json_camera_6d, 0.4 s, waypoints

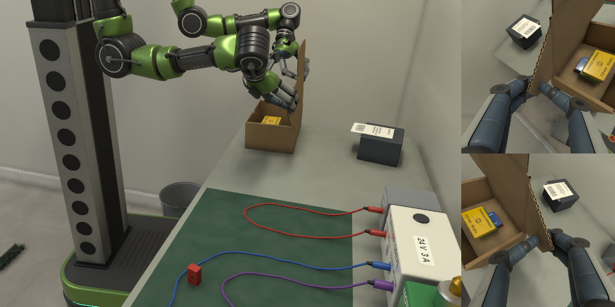R 154 -127 1003, 67 48 57, 62 7 -78, 0, tips 0 -5 144, 12 9 145, -12 11 146. L 237 -259 1268, 41 88 -23, -91 39 -13, 0, tips 0 8 144, 12 -5 145, -12 -7 146. Base. Camera 504, 2 -89 -45
{"right": {"position": [0.154, -0.127, 1.003], "rotation": [0.410, -0.877, 0.252, 0.622, 0.067, -0.781], "gripper": 0.000, "thumb": [0.000, -0.005, 0.144], "index": [0.012, 0.009, 0.145], "middle": [-0.012, 0.011, 0.146]}, "left": {"position": [0.237, -0.259, 1.268], "rotation": [0.025, -0.262, -0.965, -0.912, 0.390, -0.129], "gripper": 0.000, "thumb": [0.000, 0.008, 0.144], "index": [0.012, -0.005, 0.145], "middle": [-0.012, -0.007, 0.146]}, "base": [0.000, 0.000, 0.000]}

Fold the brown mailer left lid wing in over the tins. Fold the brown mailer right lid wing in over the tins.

{"right": {"position": [0.136, -0.137, 1.021], "rotation": [0.654, -0.756, 0.031, 0.431, 0.339, -0.837], "gripper": 0.000, "thumb": [0.000, 0.015, 0.132], "index": [0.012, -0.006, 0.138], "middle": [-0.012, -0.007, 0.137]}, "left": {"position": [0.212, -0.256, 1.261], "rotation": [0.363, -0.304, -0.881, -0.838, 0.306, -0.451], "gripper": 0.000, "thumb": [0.000, -0.013, 0.131], "index": [0.012, 0.011, 0.137], "middle": [-0.012, 0.011, 0.137]}, "base": [0.000, 0.000, 0.000]}
